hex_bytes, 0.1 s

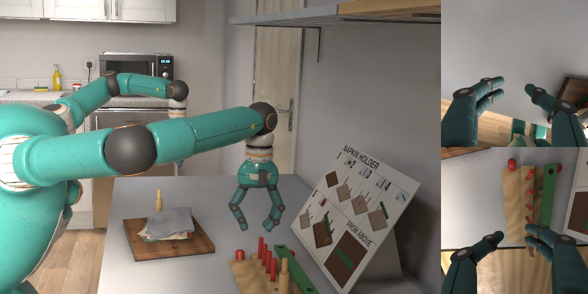R 90 403 1034, 0 100 0, 98 0 17, 35, tips 0 -26 145, 12 26 147, -12 25 146. L -137 415 1629, -1 100 0, 44 0 -90, 34, tips 0 26 146, 12 -25 147, -12 -25 146. Base. Camera 559, 1 22 98, 100 -3 0

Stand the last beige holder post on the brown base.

70D86C81D80B7FB800B83800800800800800800800800800800800800800800800BAC800800800800800800800800800800800800
